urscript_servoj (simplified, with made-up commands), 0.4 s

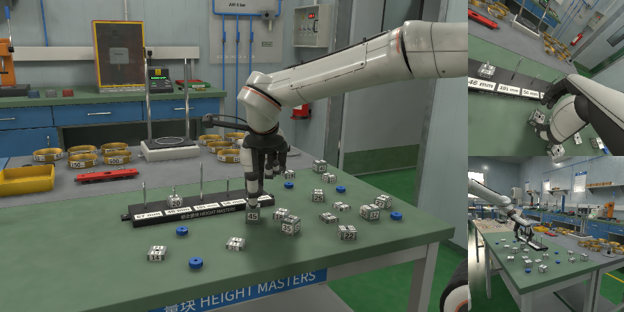R joints -27 -3 112 -54 64 55, 561 151 854, -1 0 -100, 89 -46 -1, 50, tips 21 31 177, 34 102 178, 10 103 178, -14 57 94, -30 55 85. Torso joints 267. Base. Camera -243 532 1219, 89 -36 -29, -38 -93 1
servoj([-0.4771, -0.0533, 1.9547, -0.9487, 1.1109, 0.9621])
rq_move(161)
set_thumb([0.021, 0.031, 0.177])
set_index([0.034, 0.102, 0.178])
set_middle([0.010, 0.103, 0.178])
set_ring([-0.014, 0.057, 0.094])
set_little([-0.030, 0.055, 0.085])
set_torso([0.267])
set_base([0.000, 0.000, 0.0000])

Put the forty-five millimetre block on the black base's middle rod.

servoj([-0.4757, -0.0445, 1.9854, -0.9506, 1.0676, 0.9950])
rq_move(160)
set_little([-0.030, 0.056, 0.084])
